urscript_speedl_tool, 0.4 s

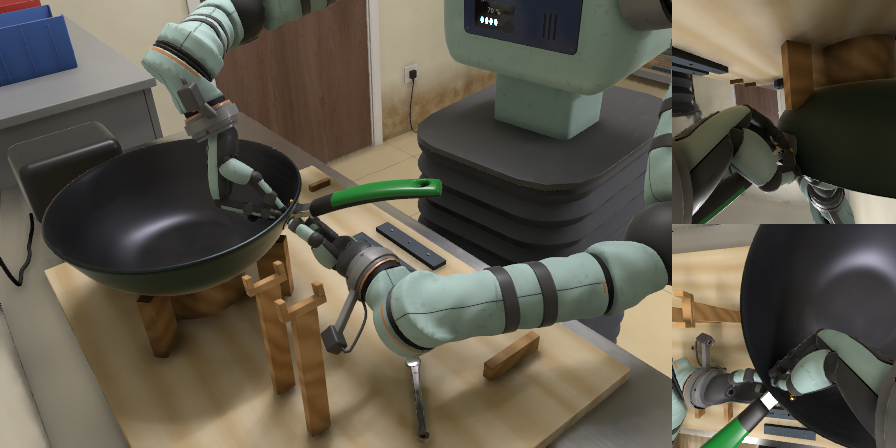R -99 379 602, 83 46 -31, -51 86 -9, 0, tips 12 35 104, 18 40 105, 3 38 104. L -84 390 603, -76 -54 36, -4 -51 -86, 1, tips 15 -27 90, 16 -45 91, 6 -36 62. Base. Camera 1397, -4 56 83, 100 7 0

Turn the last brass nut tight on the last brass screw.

speedl(in_tool([0.000, 0.000, 0.000, 0.00, 0.00, 0.00]), a=5) # right
rq_move(254) # right
set_thumb([0.000, 0.000, 0.000]) # right
set_index([0.000, 0.000, 0.000]) # right
set_middle([0.000, 0.000, 0.000]) # right
speedl(in_tool([0.002, -0.004, -0.002, 0.28, -0.27, 1.56]), a=5) # left
rq_move(255) # left
set_thumb([0.000, -0.006, -0.001]) # left
set_index([-0.001, 0.007, 0.000]) # left
set_middle([0.000, 0.000, -0.006]) # left
set_base([0.000, 0.000, 0.000])
